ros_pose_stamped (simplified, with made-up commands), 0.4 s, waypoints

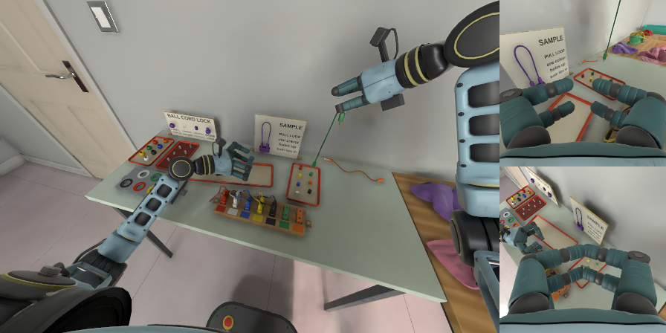R 571 -102 330, 50 53 -68, 69 -73 -6, 0, tips 19 -3 109, 19 6 111, -19 5 110, -19 -6 110. L 528 99 140, 56 -81 -18, -82 -57 0, 21, tips 19 19 109, 19 -19 109, -19 -19 109, -19 19 109. Base. Camera 131 18 512, 69 16 -71, 22 -97 0
right_pose: {position: {x: 0.5706, y: -0.1020, z: 0.3296}, orientation: {x: -0.857, y: -0.328, z: -0.358, w: 0.173}}
right_gripper: {position: 0.0000}
right_thumb: {thumb_x: 0.0186, thumb_y: -0.0029, thumb_z: 0.1094}
right_index: {index_x: 0.0186, index_y: 0.0060, index_z: 0.1110}
right_middle: {middle_x: -0.0186, middle_y: 0.0053, middle_z: 0.1100}
right_ring: {ring_x: -0.0186, ring_y: -0.0056, ring_z: 0.1103}
left_pose: {position: {x: 0.5283, y: 0.0989, z: 0.1401}, orientation: {x: 0.679, y: -0.355, z: 0.570, w: 0.296}}
left_gripper: {position: 0.0212}
left_thumb: {thumb_x: 0.0186, thumb_y: 0.0186, thumb_z: 0.1089}
left_index: {index_x: 0.0186, index_y: -0.0188, index_z: 0.1087}
left_middle: {middle_x: -0.0186, middle_y: -0.0187, middle_z: 0.1090}
left_ring: {ring_x: -0.0186, ring_y: 0.0187, ring_z: 0.1091}
base: {forward: 0.0000, left: 0.0000, turn_left: 0.000}

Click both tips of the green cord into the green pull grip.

right_pose: {position: {x: 0.5495, y: -0.0220, z: 0.3317}, orientation: {x: -0.830, y: -0.362, z: -0.383, w: 0.182}}
right_thumb: {thumb_x: 0.0186, thumb_y: 0.0111, thumb_z: 0.0956}
right_index: {index_x: 0.0186, index_y: -0.0156, index_z: 0.0882}
right_middle: {middle_x: -0.0186, middle_y: -0.0146, middle_z: 0.0889}
right_ring: {ring_x: -0.0186, ring_y: 0.0148, ring_z: 0.0886}
left_pose: {position: {x: 0.5190, y: 0.0475, z: 0.1301}, orientation: {x: 0.611, y: -0.395, z: 0.576, w: 0.372}}
left_gripper: {position: 0.0209}
left_thumb: {thumb_x: 0.0186, thumb_y: 0.0185, thumb_z: 0.1086}
left_index: {index_x: 0.0186, index_y: -0.0185, index_z: 0.1086}
left_middle: {middle_x: -0.0186, middle_y: -0.0185, middle_z: 0.1089}
left_ring: {ring_x: -0.0186, ring_y: 0.0185, ring_z: 0.1089}
base: {forward: -0.0001, left: 0.0000, turn_left: 0.000}
